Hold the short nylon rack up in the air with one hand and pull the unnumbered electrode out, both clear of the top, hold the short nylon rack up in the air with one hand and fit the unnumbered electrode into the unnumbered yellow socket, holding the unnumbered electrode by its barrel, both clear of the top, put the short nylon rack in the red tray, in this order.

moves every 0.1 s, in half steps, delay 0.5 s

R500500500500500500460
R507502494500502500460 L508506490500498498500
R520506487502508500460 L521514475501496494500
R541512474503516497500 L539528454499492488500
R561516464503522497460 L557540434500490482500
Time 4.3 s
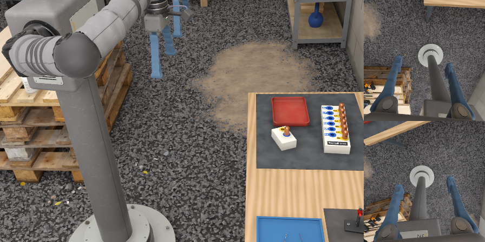C535 R472652535500600500474500403124e433602462 L485660614500600500474500403124e483609697

R576522454505528495460 L570548419499486478500
R585524450505530495463 L576554409501486475500
R588526445505532495500 L579554406498484474500
R590524445505534495500 L579554406498484474500
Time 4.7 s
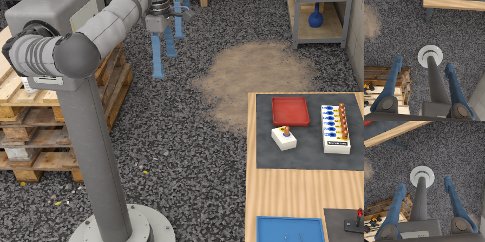C535 R474653534500600501472501404098e433603462 L487661612502600500476500403124e484609695

R592526444505534495500 L581554406498484472500
R592524444505534493500 L579556406498484472500
R592526444505534493500 L579556406500484471500
R592526444505534493500 L579556406498486474500e521530395
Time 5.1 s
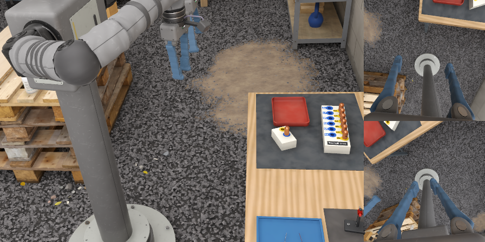C535 R487656527503600503457504410034e433606461 L498669599514599501484504401124e491610683

R592526444505534493500 L581554406498486474500e517534394
R592526444506534492500 L581554406498486474500e511538393
R592524444505534493500 L579554406498484472500e505532388
R592524444505534493500 L579554406498484472500e496520384
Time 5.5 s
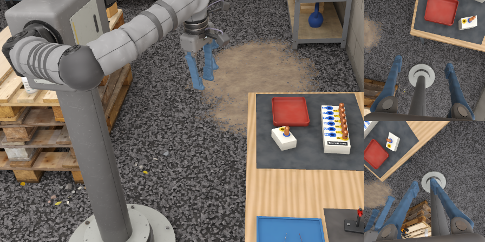C535 R504661516506600506439508422034e435610461 L514680582530595504495506400124e499614662

R592524444505534493500 L579554406500484471500e489510377
R592524446505534493500 L579554406500486471500e480510373
R592524446505534493500 L579552406498486472500e470514369
R594524446505534493500 L579552406498486472500e462530369
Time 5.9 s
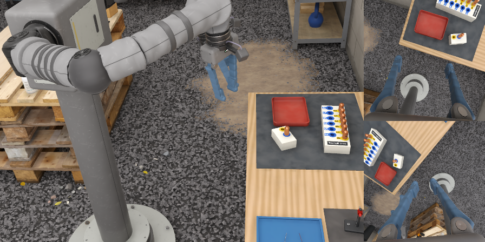C535 R519665507510599508425513436034e439614464 L527689566542590507505506400124e501619644

R590524447505532493500 L580552408498486474500e453540365
R587522450505530493500 L578550409498486474500
R572520457505526493500 L568542421499488476500
R556516467503522495500 L553532437498492480500
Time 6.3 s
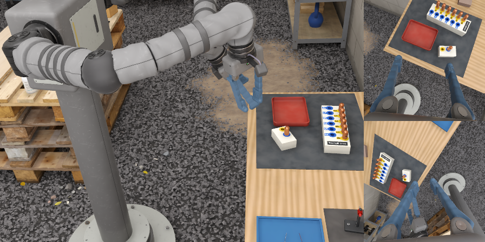C535 R535669498514599509414517452034e446617470 L540698550554583513515505401124e499621622

R536510479501514496500 L534522460499494486500
L518510480
R510500498 L508504490
hold
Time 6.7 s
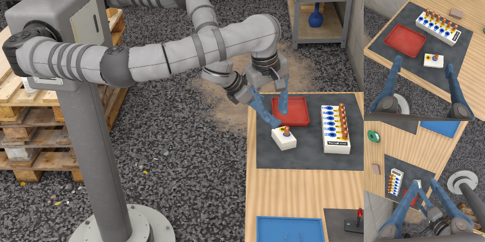C535 R548673490518598509408520467034e452620478 L552706537563576517524503403124e493627605

hold
hold
L513520503500502500478
L524540507500504500500
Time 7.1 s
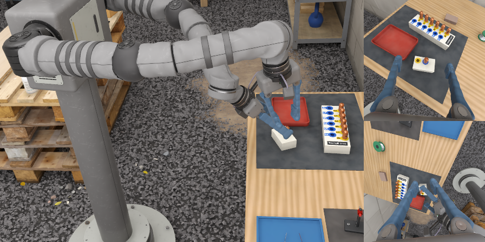C535 R553675487520598509406522474034e458621486 L558709531568571520527501404124e484636591

L532558507
L532562507500504498500
L526558504
L517550504
L509534502
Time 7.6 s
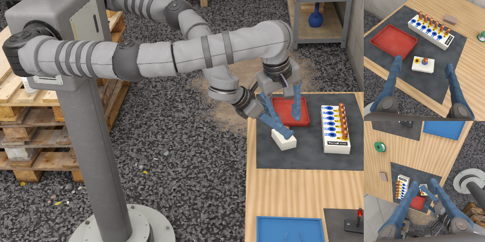C535 R554675487521597509406522474034e458621487 L559711530568571519527501404124e484639591

hold
L502506502
L502502500498500500460
L500500500500500500460
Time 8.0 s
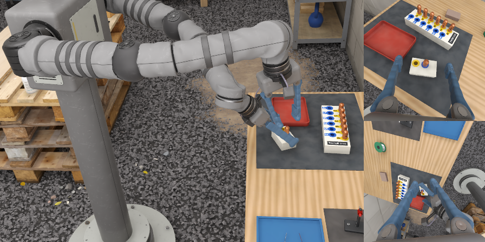C535 R554675487521597508406522474034e458621487 L564721532568571518525501403103e480648588

L500500500500500500460
L500500500500500500490
L500500500500500500490
L500500500500500500490
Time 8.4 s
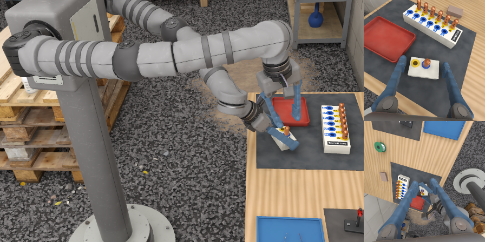C535 R554675487521597509406522474034e458621487 L565724532569570518525500403097e479650588

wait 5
R504500516 L500478500
R508500533 L500454498500502500500
R514500560 L500422490503510495500
R518500580 L496402480506520490500
R520502596 L491402469509530486500
R519506600 L488412466513534483500
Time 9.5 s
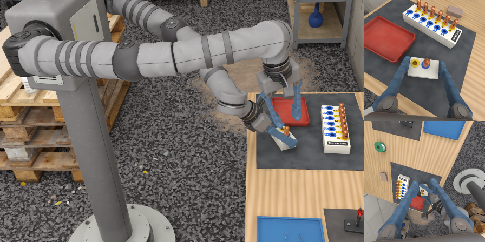C535 R554675487521597509406522474034e458621487 L565724532569570518525500403079e479650588

R512516600 L487424462512536481500
R506528591 L489432461512536481500e513452520
R499530570 L491444467511530483500
R497528550 L492460475508524488500
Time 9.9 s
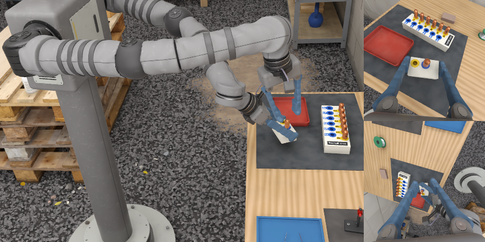C535 R556675495521597509406522474034e459621490 L564714530571568515520501402079e484641592

R496516526 L495476485505514493500
hold
R499502504
hold
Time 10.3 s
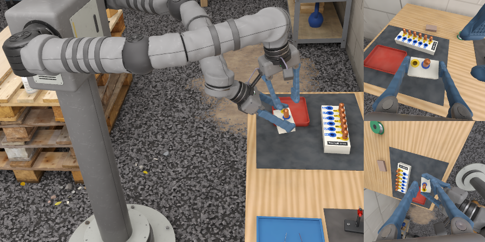C535 R558678513521598508406522474034e462623496 L562699523581559503498508400079e488628596

hold
R503512503
R507526505
R510538506
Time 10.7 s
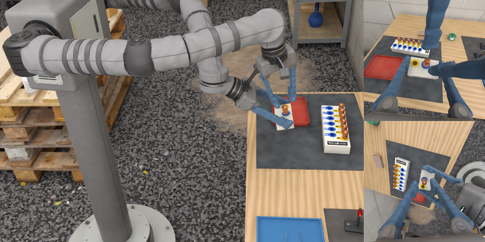C535 R557680518521597508406522474034e462624496 L562695521583555497490510401079e488626597

R511540504
R509538504498500500500
R507534505
R505524503
hold
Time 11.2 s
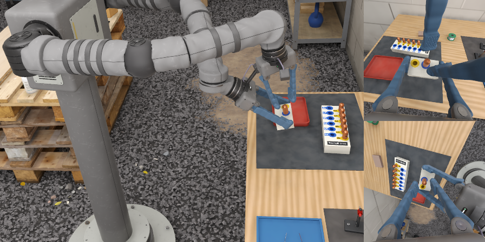C535 R558683518521597509406522474034e463626497 L562695521583555497490511401079e488626597

hold
R500500500500500500466
hold
hold
